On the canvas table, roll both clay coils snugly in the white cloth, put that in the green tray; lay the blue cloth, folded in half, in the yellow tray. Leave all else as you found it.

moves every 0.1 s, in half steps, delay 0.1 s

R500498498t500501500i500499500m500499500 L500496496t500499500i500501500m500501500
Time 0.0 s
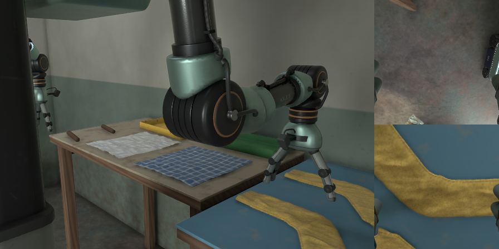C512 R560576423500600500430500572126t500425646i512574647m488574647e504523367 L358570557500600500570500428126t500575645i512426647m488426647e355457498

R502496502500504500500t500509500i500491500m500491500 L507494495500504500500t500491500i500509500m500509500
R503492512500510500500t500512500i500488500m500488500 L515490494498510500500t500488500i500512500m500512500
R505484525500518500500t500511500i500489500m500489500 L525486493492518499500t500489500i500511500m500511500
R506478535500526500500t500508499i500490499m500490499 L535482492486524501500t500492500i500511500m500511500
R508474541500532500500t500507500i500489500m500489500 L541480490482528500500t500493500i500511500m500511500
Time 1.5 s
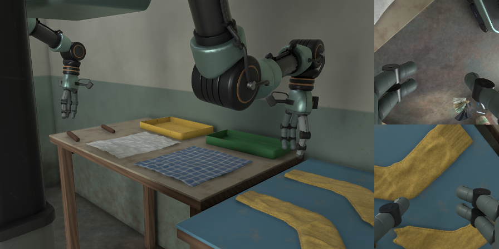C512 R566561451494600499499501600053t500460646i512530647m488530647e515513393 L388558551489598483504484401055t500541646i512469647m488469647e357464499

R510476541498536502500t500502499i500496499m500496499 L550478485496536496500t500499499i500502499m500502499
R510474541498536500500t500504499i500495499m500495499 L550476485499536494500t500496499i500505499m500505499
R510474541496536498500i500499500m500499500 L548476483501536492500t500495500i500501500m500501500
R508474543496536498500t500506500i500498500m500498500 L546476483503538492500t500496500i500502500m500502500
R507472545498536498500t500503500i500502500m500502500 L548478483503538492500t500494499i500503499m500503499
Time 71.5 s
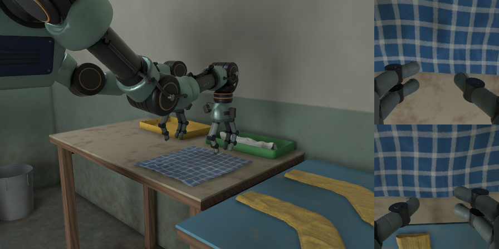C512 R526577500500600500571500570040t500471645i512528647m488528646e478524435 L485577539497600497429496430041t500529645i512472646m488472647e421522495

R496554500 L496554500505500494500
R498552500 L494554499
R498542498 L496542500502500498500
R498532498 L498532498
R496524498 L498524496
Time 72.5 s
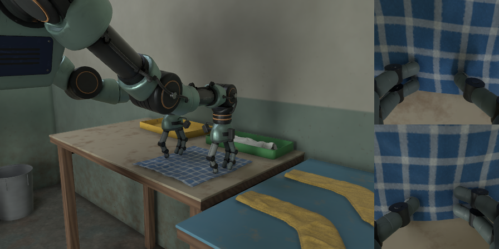C512 R525593500500600500571499570039t500471645i512528646m488527646e479523435 L484592540500600501429501430040t500529645i512472646m488472646e419524495

Rt500504500i500496500 Lt500496500i500504500
Rt500504500i500496500m500496500 Lt500496500i500504500m500504500
R495502493t500504500i500496500m500496500 Lt500496500i500504500
Rt500504500i500496500 Lt500496500i500504500m500504500
Rt500504500i500496500m500496500 Lt500496500i500504500m500504500
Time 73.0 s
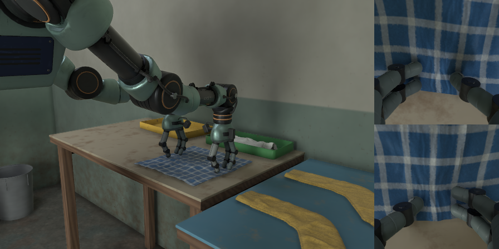C512 R526593500501600501571499570031t500476645i512525646m488524646e479523435 L485592540500600501429501430032t500524645i512476646m488475646e419524495

Rt500504500i500496500m500496500 Lt500496500i500505500
Rt500504500i500496500m500496500 Lt500496500m500504500
Rt500504500i500495500m500496500 Lt500496500i500505500m500499500
Rt500504500m500496500 Lt500496500i500505500
Rt500504500i500495500m500496500 Lt500496500i500505500
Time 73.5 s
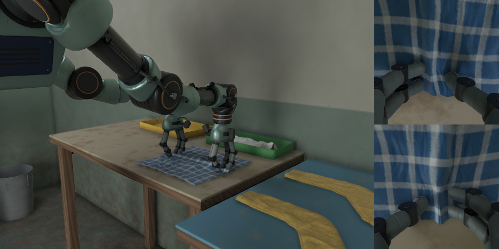C512 R526592500501600501571499570022t500482645i512521646m488521646e479523435 L485592540501600501429501430023t500518645i512479647m488478646e419524495

Rt500504500i500495500m500496500 Lt500495500i500505500
Rt500504500i500495500m500496500 Lt500495500i500501500
Rt500504500i500495500m500496500 Lt500495500
Rt500504500i500495500m500495500 Lt500495500
Rt500504500i500495500 Lt500495500
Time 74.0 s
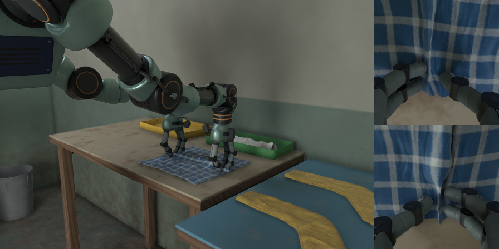C512 R526592500500600501571499570012t500488645i512517647m488516646e479523435 L485592540501600501429501429017t500512645i512480647m488477646e419524495

Rt500504500i500494500m500495500 Lt500495500
Rt500505500i500494500m500495500 Lt500495500
Rt500505500i500499500m500495500 Lt500495500
Rt500505500i500500499m500495500 Lt500495500i500501500
Rt500506500m500494500 Lt500495497i500506498m500504499
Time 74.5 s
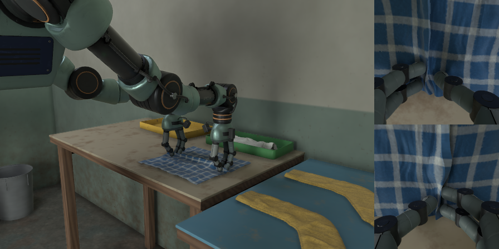C512 R525592500500600501571499570002t500493646i512513647m488511647e479523435 L485592540501600500429501430010t500505646i512479647m488476646e419524495

Rm500494500 Lt500489494i500511497m500510498
Rt500501499m500493499 Lt500486491i500515495m500513496
Rt500506497i500497499m500495498 Lm500511497
Rt500512494i500492498m500490496 Lt500492495
Rt500518491i500488496m500487494 Li500510497
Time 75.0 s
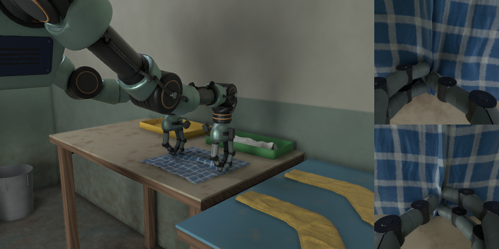C512 R525592500500600500571499570000t500494647i512514646m488508648e479523435 L484593540500600500429500430000t500497642i512484645m488483644e419524495

Rt500519490i500488495m500485493
hold
hold
R497502494 L496498496
R497488494 L496484496
R497466494 L496462498498500502500
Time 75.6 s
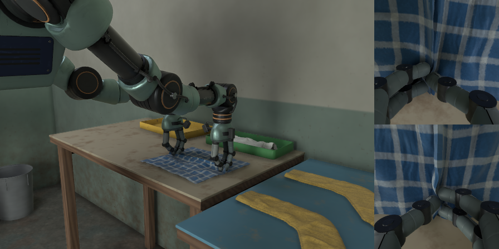C512 R525592500500600500571500570000t500496646i512510645m488508647e479523435 L484592540500600500429500430000t500497642i512485645m488484644e419524495

R496438496 L498436498t500492496
R496418496 L496418498498500502500
R493406493506500501500 L493406493496502498500i500510497
R487410487512498503500 L487408491495502491500t500491495m500506498
R478422478519498506500 L478422482494502481500m500507498
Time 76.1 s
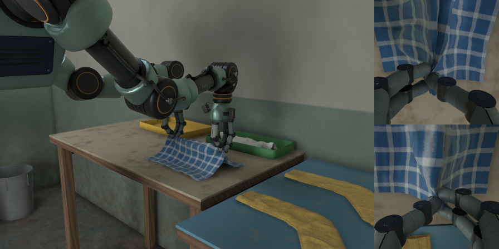C512 R524574499500600503571498570000t500497645i512510645m488508647e477525435 L484574539501600498429499430000t500497642i512485645m488484644e419525493

R473436471525498507500 L470438477493502473500
R469450467529498509500 L465450474491502469500
R469458467531498509500 L467458474493502467500i500510496
R475468473525498507500 L472468477495500471500
R482478480517498506500 L482478484496500479500
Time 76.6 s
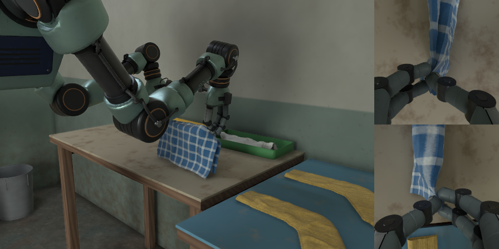C512 R517559492493596527570485570000t500497645i512510645m488508647e472536425 L477559533527596492429514431000t500497642i512486646m488484645e410536489

R491488489510498503500 L489488491497502490500
R496496496
hold
hold
hold
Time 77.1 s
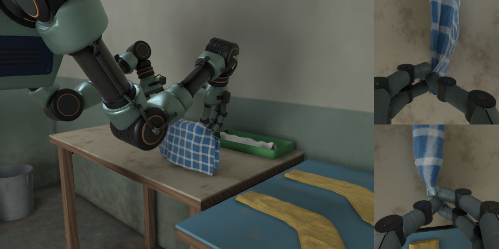C512 R516557491491594533570482569000t500497645i512510645m488508647e471539421 L475557532533594490430518431000t500497642i512486646m488484645e405539488

hold
hold
hold
hold
hold
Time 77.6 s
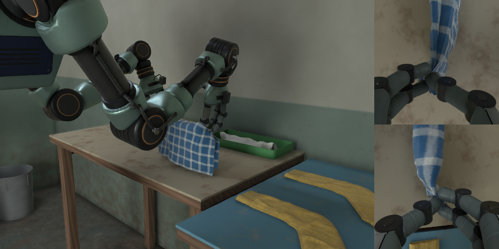C512 R516557490491594533570483569000t500497645i512510645m488508647e471539421 L475557532533594490430517431000t500497642i512486646m488484645e405539488

hold
hold
hold
hold
hold
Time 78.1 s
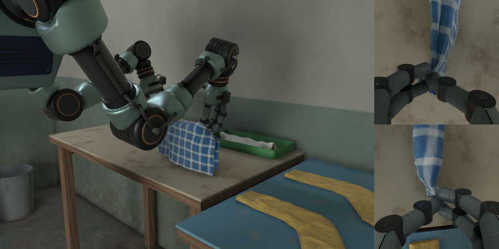C512 R516557491491594533570482569000t500497645i512510645m488508647e471539421 L475557531533594490430517431000t500497642i512486646m488484645e406539488

hold
hold
hold
hold
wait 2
B502504500
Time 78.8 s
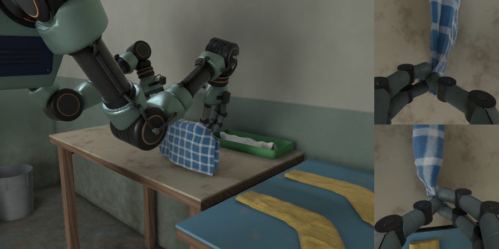C512 R516557491491594533570482569000t500497645i512510645m488508647e471539421 L475557531533594490430517431000t500497642i512486646m488484645e406539488

B506511499
B511519498
B515526498
B519532498
B522539497
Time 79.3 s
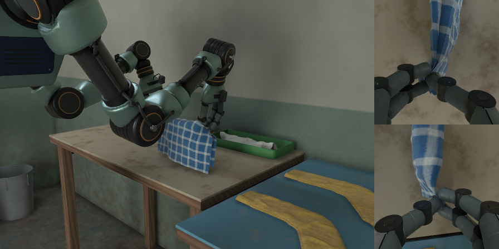C512 R514557499491594533570482569000t500497645i512510645m488508647e469539429 L474557540533594490429517432000t500497642i512486646m488484645e404539496

B525544497
B528549497
B530553496
B532557496
B534559496
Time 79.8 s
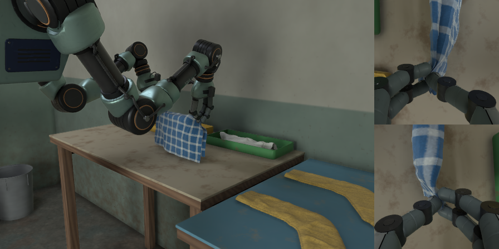C512 R507557526491594533571482568000t500497645i512510645m488508647e462539455 L468557568533594490428518432000t500497642i512486646m488484645e398539522

B536562495
B536562495
B535562495
L498496496 B536563496
B535562496
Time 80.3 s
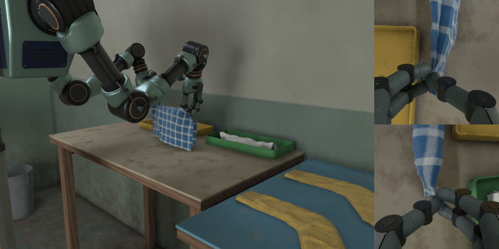C512 R500557561492594533572483567000t500497645i512510645m488508647e454539489 L461557603532594489427517434000t500497642i512486646m488484645e390539558

B534559496
B531554496
B529551496
B526546496
B524541497
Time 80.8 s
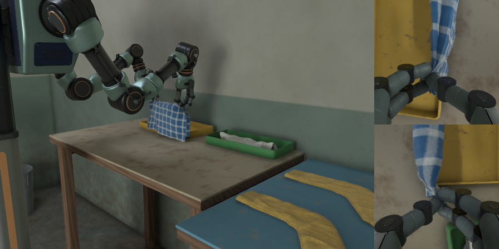C512 R493557593493594533573483566000t500497645i512510645m488508647e446539523 L455557636532594488426517435000t500497642i512486646m488484645e384539592

B520535498
R500498496 B517530498
B512522498
B509515499
B504507499
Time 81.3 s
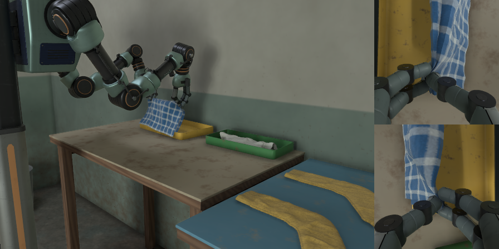C512 R490557610493594533574483565000t500497645i512510645m488508647e442539542 L452557653532594488426517435000t500497642i512486646m488484645e380539612

hold
hold
hold
hold
hold
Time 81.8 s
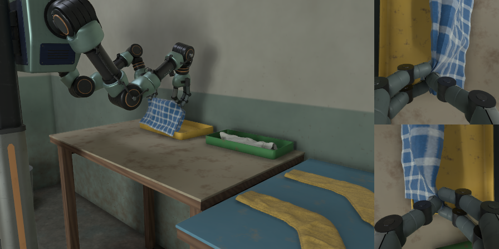C512 R490557610493594533574482565000t500497645i512510645m488508647e442539544 L453557653532594488426518436000t500497642i512486646m488484645e380539614

hold
hold
hold
hold
hold
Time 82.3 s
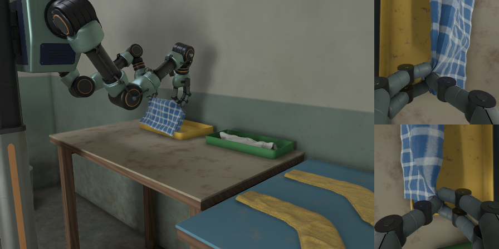C512 R490557610493594533574482565000t500497645i512510645m488508647e442539544 L452557653532594488426517435000t500497642i512486646m488484645e380539614

hold
R492512495494500501500 L494512495497500506500
R491524493489502505500 L493526493497500512500
R500536504483502504500 L502536500498498518500
R516540518478502502500 L517540514502498520500
R535538532478502500500 L537538530506498521500
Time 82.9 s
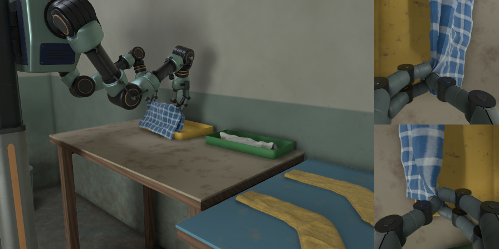C512 R489562610491596527575489565000t500497645i512510645m488508647e441538545 L452562653525596487425511435000t500497642i512486646m488484645e381538614

R548534543478502496500 L550536541508500521500
R553536548483500492500 L556534544508500515500
R551538546489500489500 L552538544511498509500
R544544539499502488500 L544544539512498499500
R539546534508500485500 L539548534515500492500
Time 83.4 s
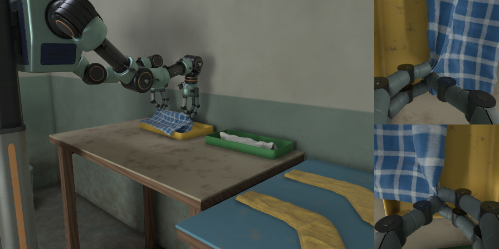C512 R502573621495599509575498566000t500498645i512510645m488508647e451524556 L464573664509599493425502434000t500497642i512486646m488484645e393524623

R533546528514500481500 L533546528516500484500
R531542525518500478500 L531542525518500478500
R528538523520500478500 L526538523521500476500
R522528518520500478500 L522528520518500478500
R513514509514500485500 L513514511512500485500
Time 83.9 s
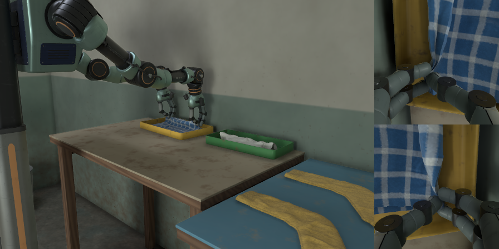C512 R512585629511597520573479564000t500497645i512510645m488508647e453521557 L474585672522597508426522436000t500497642i512486646m488484645e394522624

hold
R500498500 L498498498502500498500
L498498498
hold
hold
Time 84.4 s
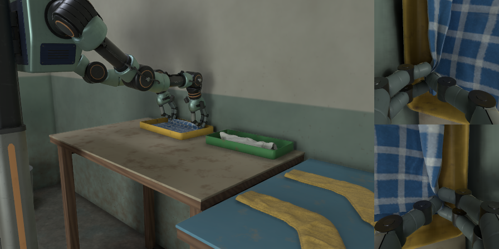C512 R514587631517595526572470563000t500497645i512510645m488508647e452524555 L476588674528595513428530438000t500497642i512486646m488484645e393524623

hold
hold
R496498496
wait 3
Rt500514492i500493497m500488494 L498496498t500493496i500509497m500505498
R496492498t500497498i500504500m500501498 L498492498t500509502i500498500m500496501
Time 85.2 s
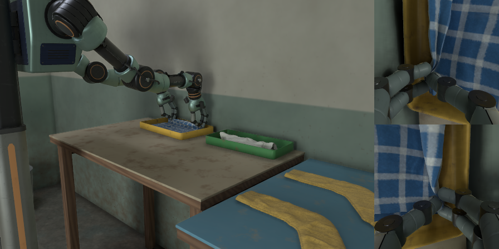C512 R514588631517595526572470563000t500497645i512510645m488508647e452524555 L476587674528595513428530438000t500497642i512486646m488484645e393524623

R494482495502500498500t500475501i500520502m500521500 L494482495500500498500t500529504i500484501m500484502
R493472493t500467501i500528502m500529500 L491474493502500498500t500540503i500476501m500478502
R489462491502500496500t500468501i500524501m500528500 L487464491502500496500
R487456487502500498500m500516500 L485456490t500519499
R482450476499500506500t500492499 L473448487494500501500
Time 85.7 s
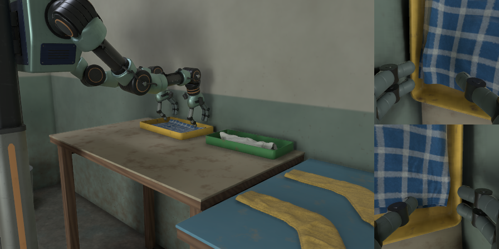C512 R512581630518594528571468562052t500465646i512535647m488534647e449527554 L475581673530594514429532438053t500534646i512465647m488465647e391527620

R480444464497498514500m500502500 L461444484487500507500t500503500
R475446449492498523500 L445446484479502512500
R472448441489498529500 L437448483472502515500
R474450439489498531500 L437450483470502517500
R476454445489498529500 L441454484472502515500
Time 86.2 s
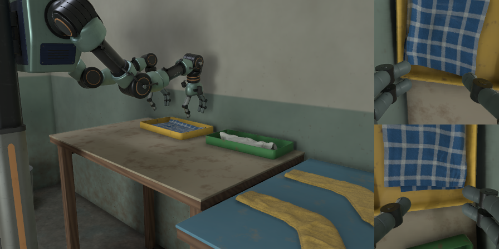C512 R506568618501597522575484565060t500461645i512538647m488538647e450530551 L462568669522597498426515435060t500539645i512462647m488462647e388530622

R483464456490500523500 L453464487479502512500
R487476470492500517500 L469474493485502508500
R492484483 L482486496
hold
hold
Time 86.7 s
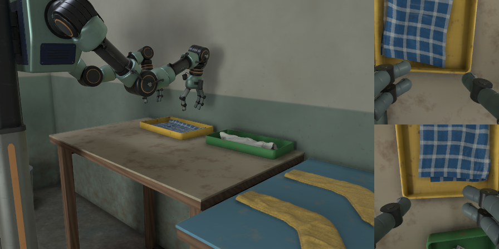C512 R502561610486598516576500565060t500461645i512538647m488538647e455528548 L454561666515598484424500435060t500539645i512462647m488462647e386528628

R498500498
hold
hold
hold
hold
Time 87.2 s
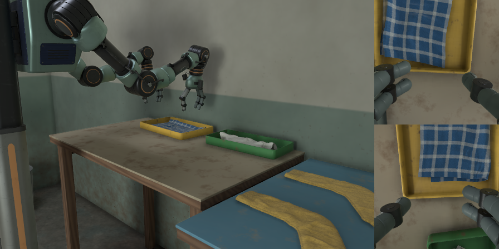C512 R502561610486598516576500565060t500461645i512538647m488538647e455528548 L453561666514598484424500435060t500539645i512462647m488462647e386528628

hold
hold
hold
hold
hold
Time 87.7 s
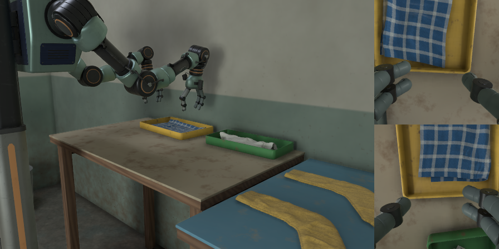C512 R502561610486598516576500565060t500461645i512538647m488538647e455528548 L453561666514598484424500435060t500539645i512462647m488462647e386528628

done
